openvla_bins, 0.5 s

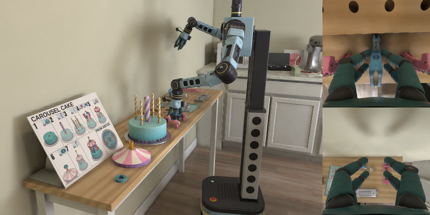R 136 -485 2405, -46 77 44, 39 -27 88, 34, tips 19 -25 131, 19 25 131, -19 25 131, -19 -25 131. L 79 73 1813, -9 94 33, 41 -27 87, 16, tips 19 16 131, 19 -17 131, -19 -26 131, -19 26 131. Base. Camera 1483, 0 -96 -29

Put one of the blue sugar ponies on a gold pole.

128 128 128 128 128 128 79 128 128 128 128 128 128 128 128 128 128 128 128 140 123 121 147 116 166 4 128 128 128 128 128 128 128 128 128 128 128 128 128 128 128
